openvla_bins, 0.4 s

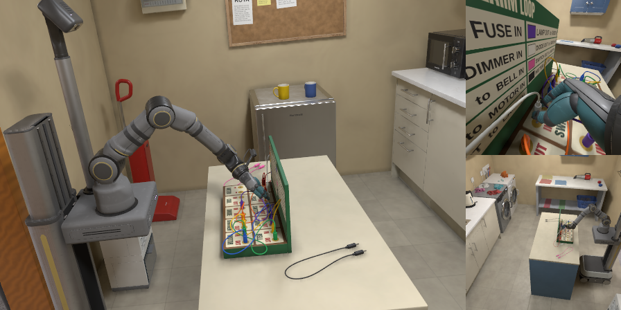R 121 149 1424, 71 65 26, 2 35 -94, 3, tips 13 27 104, 13 48 106, 5 38 53. Base. Camera 756, -9 -92 -37

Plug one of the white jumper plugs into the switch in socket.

128 133 130 128 128 128 0 128 128 128 128 128 128 128 128 128 128 128 128
